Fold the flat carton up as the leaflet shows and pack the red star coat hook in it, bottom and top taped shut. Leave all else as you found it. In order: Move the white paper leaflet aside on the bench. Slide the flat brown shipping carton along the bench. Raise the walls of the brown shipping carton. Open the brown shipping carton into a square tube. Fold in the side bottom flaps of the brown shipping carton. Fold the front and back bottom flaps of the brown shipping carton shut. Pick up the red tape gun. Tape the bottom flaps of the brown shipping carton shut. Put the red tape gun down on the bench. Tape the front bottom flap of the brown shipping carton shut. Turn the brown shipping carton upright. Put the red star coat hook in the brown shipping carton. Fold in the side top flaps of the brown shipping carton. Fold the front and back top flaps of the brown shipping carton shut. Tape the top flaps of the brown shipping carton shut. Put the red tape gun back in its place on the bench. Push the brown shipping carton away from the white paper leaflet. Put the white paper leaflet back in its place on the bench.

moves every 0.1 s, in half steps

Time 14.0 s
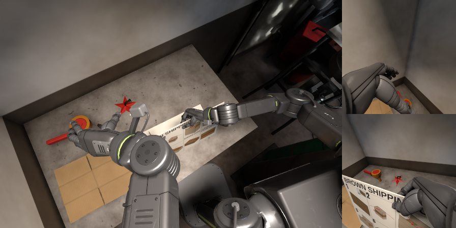C569 R532684303453575454447518583000t513531604i517541605m504540603r489538602l477540592e639652319 L469603281473567569595507530081t513510603i518411604m503411605r489410602l476412586e508560184

R504498499
hold
hold
R518496522495508490500
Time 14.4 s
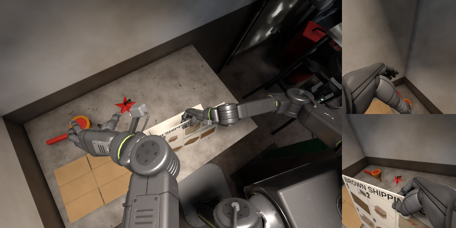C569 R532684303453575454447519583000t513531604i517541605m504540603r489538602l477540592e639652319 L469603281473567569595507530081t513510603i518411604m503411605r489410602l476412586e508560184

R531496547488516477500
R541496569482524469500
R543496576480526469500
R545496577480528471500
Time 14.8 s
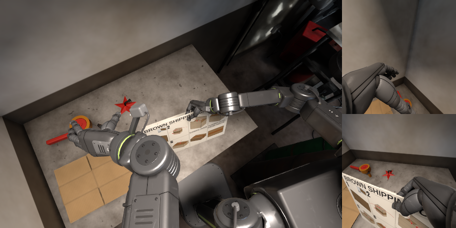C569 R538684314459578452463534586000t513531604i517540605m504540603r489539602l477540592e641647322 L469603281473567569595507530081t513510603i518411604m503411605r489410602l476412586e508560184

R546496579479528473500
R548498582477532474500e508456521
R551498585478534476500e511448524
R554496590479536479500e515442526
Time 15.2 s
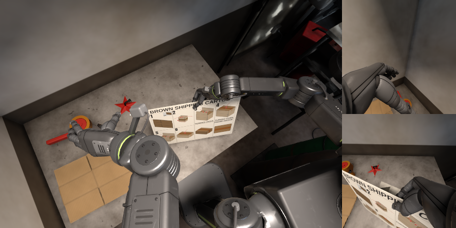C569 R546684328462577449485549586000t513530604i517540604m504541603r489540603l477540592e642641325 L469603281473567570595507530081t513510603i518411604m503411605r489410602l476412586e508560184

R557496593482538484500e520444523
R558496596487542490500e526450518
R560496596492544493500
R561496592499546497500
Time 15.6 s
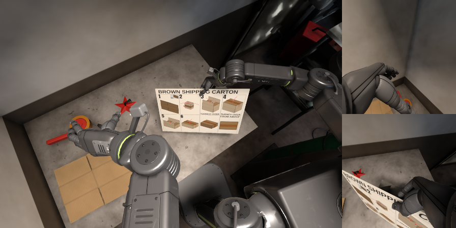C569 R555684345454576453508556583000t513530604i517540604m504541603r489540603l477540592e647633328 L469603281473567569595507530081t513510603i518411604m503411605r489410602l476412586e508559184

R558496589504546501500
R556498582510544503500
R551498577514544502500r502493496
R549498572518542503500
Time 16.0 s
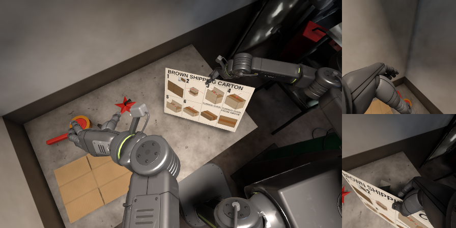C569 R563684360443577471529552581000t512530604i517540604m504541603r488540603l477540592e653631329 L469603281473567569595507530081t513510603i518411604m503411605r489410602l476412586e508559184

R546496569522540503500
R543496564524540503500
R540496559527538502500
R539498556529538501500
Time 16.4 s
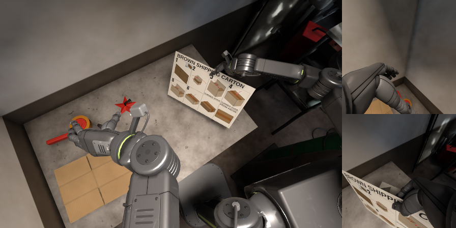C569 R570684372438578495546541579000t513530604i517540604m504540603r488539602l477540592e657631329 L469603281473567569595507530081t513510603i518411604m503411605r489410602l476412586e508559184

R538498554530538499500
R536498553530536499500e495496503
R534498552530536497500e486486506
R534498552531536495500e477482507
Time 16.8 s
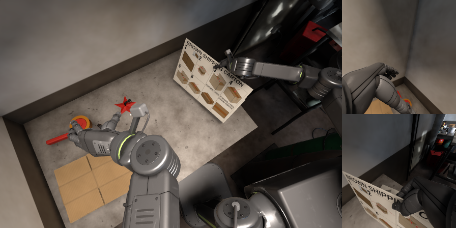C569 R575684382441577521562528573000t513530604i517540605m504540603r488538602l477540592e657631329 L469603281473567569595507530081t513510603i518411604m503411605r489410602l476412586e508560184

R531502547529534494500e470480508
R523532532520524496500e467488504
R514560517e466504500
R513576510502506501500e476522495
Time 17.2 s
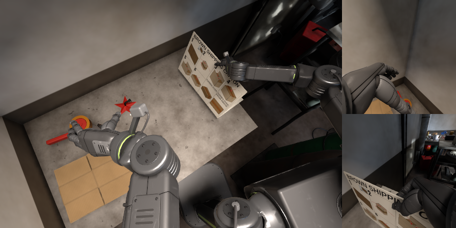C569 R579690388446575537572518567000t513530604i517540605m504540603r489538602l477540592e652629330 L469603281473567569595507531081t513510603i518411604m503411605r489410602l476412586e508560184

R519570512497502503500e490528493
R533556523493500508500
R544544533490500513500
R553538539487500515500t502529485i498481489m500498498r502496499
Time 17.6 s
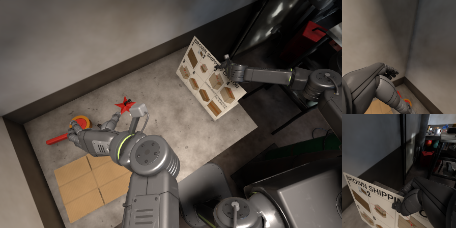C569 R583700393443574534571525566000t513530604i517540605m504540603r489537601l477540592e652633328 L469603281473567569595507530081t513510603i518411604m503411605r489410602l476412586e508560184

R554534542487500515500
R545530537488500513500
R537526530490500512500
R524516518
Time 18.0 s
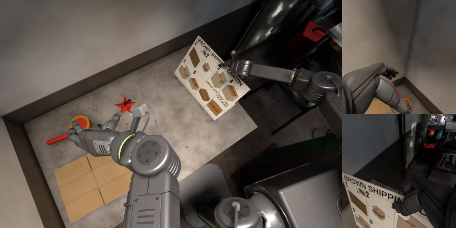C569 R590705399437572529569535563000t513531604i518541605m504540603r490537602l477540592e655636328 L469603281473567569595507530081t513510603i518411604m503411605r489410602l476412586e508560184

R513506506497500503500
R506500500
hold
hold
hold
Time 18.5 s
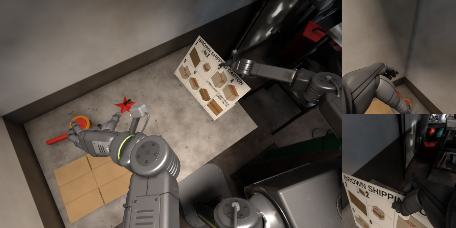C569 R591706399436572529569536563000t514530604i518541605m504540602r490537602l477540592e655636327 L469603281473567569595507530081t513510603i518411604m503411605r489410602l476412586e508560184

Rt500515494i499490495m500499499r500498499
Rt500501500i500500501m500500501r500500501
Rt500499500i500501500m500501500r500501500l500501500
Rt499499500i499501500m500502500r500502500l500502500
R501500498t499499500i500503500m500503500r500502499l500503500
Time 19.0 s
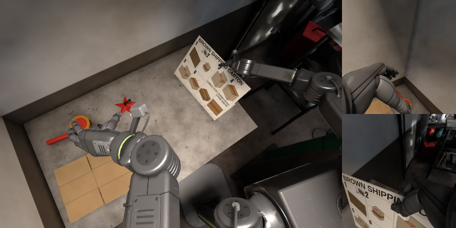C569 R591706400437572529569536563002t514527605i518541605m504542602r490539602l477541592e655636327 L469603281473567569595507530081t513510603i518411604m503411605r489410602l476412586e508560184

Rt499499499i500502499m500504500r500504500l500504500
Rt499493499i500512499m500511501r499515502l499512501
Rt499486499i499522498m500516502r499519501l499520500
Rt499483500i499523500m500519502r500521500l500521500
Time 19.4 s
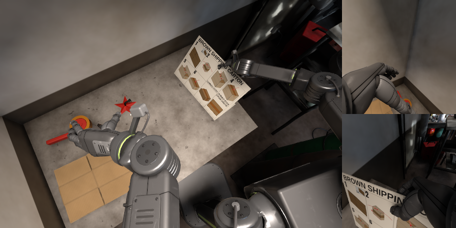C569 R591706399437572529569536563024t513519604i518556604m504555604r489554604l476556593e655636327 L469603281473567569595507530081t513510603i518411604m503411605r489410602l476412586e508560184

Rt500486501i499520501m500514502r501519499l500516500
Rt500493501i500510501m500512501r501512499l501510499
Rr500508499l501507499
Rr500503499
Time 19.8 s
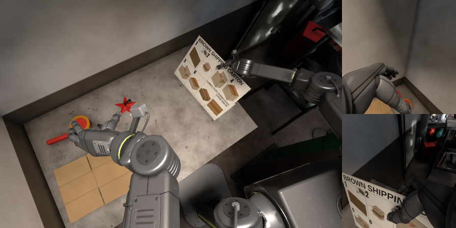C569 R591706399437572529569536563048t513509605i518570605m504569605r489569602l477570592e655636327 L469603281473567569595507530081t513510603i518411604m503411605r489410602l476412586e508560184

Rl500503500
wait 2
R506492502
R511480505
R519460514
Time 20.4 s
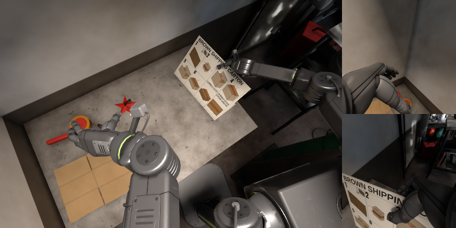C569 R591706400437572529569536563048t513509605i518570605m504569605r489570602l477572592e656636328 L469603281473567569595507530081t513510603i518411604m503411605r489410602l476412586e508560184

R529436522
R537416530
R542404534
R537416530
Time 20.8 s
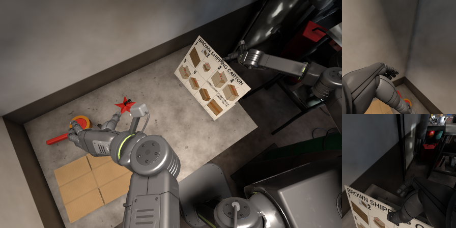C569 R596695404437572529569536563048t513509605i518570605m504569605r489570602l477572592e661629329 L469603281473567569595507530081t513510603i518411604m503411605r489410602l476412586e508560184

R526446518
hold
hold
hold
